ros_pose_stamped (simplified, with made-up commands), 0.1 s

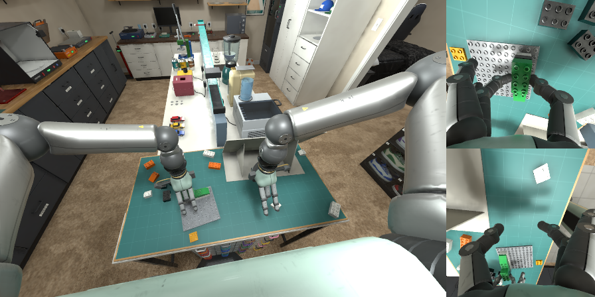R 381 -196 135, 0 0 -100, -99 -15 0, 59, tips 0 -39 145, 23 101 131, 0 38 146, -23 102 129. L 427 102 79, -9 -2 -100, 98 17 -9, 25, tips 0 22 144, 23 -78 145, 0 -20 145, -23 -78 145. Base. Camera 132 -12 697, 64 -10 -76, -15 -99 0
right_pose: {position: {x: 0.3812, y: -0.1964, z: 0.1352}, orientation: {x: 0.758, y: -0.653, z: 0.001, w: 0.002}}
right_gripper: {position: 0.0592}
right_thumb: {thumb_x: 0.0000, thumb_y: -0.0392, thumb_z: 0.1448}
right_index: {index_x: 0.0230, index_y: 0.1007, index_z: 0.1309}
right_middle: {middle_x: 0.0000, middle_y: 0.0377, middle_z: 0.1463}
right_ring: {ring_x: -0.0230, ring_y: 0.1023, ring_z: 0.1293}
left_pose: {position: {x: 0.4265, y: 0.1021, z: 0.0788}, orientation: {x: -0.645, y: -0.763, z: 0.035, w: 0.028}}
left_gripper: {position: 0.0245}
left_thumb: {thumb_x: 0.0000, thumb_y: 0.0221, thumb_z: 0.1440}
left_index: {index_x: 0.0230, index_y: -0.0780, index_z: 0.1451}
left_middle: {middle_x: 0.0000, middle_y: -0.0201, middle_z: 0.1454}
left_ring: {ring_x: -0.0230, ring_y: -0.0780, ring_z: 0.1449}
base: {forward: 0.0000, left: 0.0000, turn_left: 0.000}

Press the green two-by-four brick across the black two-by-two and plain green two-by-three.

right_pose: {position: {x: 0.3810, y: -0.1966, z: 0.1352}, orientation: {x: 0.758, y: -0.653, z: 0.001, w: 0.002}}
right_gripper: {position: 0.0596}
right_thumb: {thumb_x: 0.0000, thumb_y: -0.0403, thumb_z: 0.1447}
right_index: {index_x: 0.0230, index_y: 0.1036, index_z: 0.1280}
right_middle: {middle_x: 0.0000, middle_y: 0.0376, middle_z: 0.1462}
right_ring: {ring_x: -0.0230, ring_y: 0.1023, ring_z: 0.1294}
left_pose: {position: {x: 0.4250, y: 0.1040, z: 0.0780}, orientation: {x: -0.645, y: -0.763, z: 0.035, w: 0.028}}
left_gripper: {position: 0.0101}
left_thumb: {thumb_x: 0.0000, thumb_y: -0.0082, thumb_z: 0.1293}
left_index: {index_x: 0.0230, index_y: -0.0779, index_z: 0.1451}
left_middle: {middle_x: 0.0000, middle_y: 0.0224, middle_z: 0.1196}
left_ring: {ring_x: -0.0230, ring_y: -0.0777, ring_z: 0.1451}
base: {forward: -0.0001, left: 0.0001, turn_left: 0.000}
